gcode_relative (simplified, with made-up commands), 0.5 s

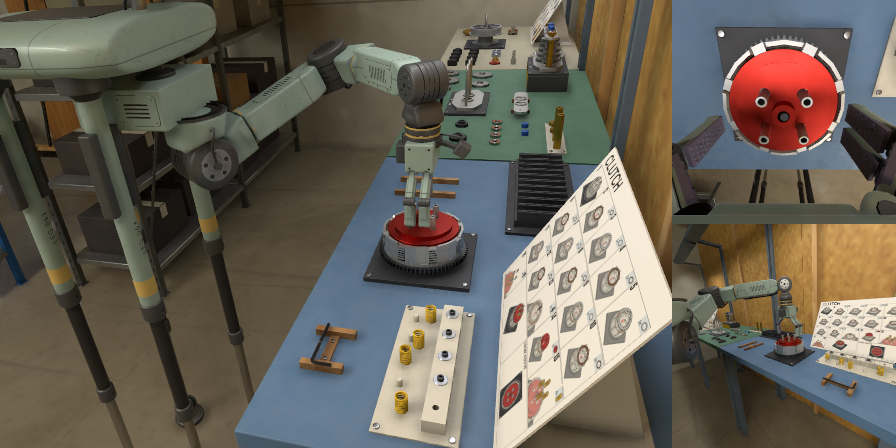R 687 -4 114, 0 0 -100, 0 -100 0, 120. Base. Camera 834 -919 605, -29 82 -49, 95 29 -8

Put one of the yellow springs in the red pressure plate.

G91 G1 X15.9 Y-69.0 Z15.9 A-0.1 B-0.1 C0.0 S79.0
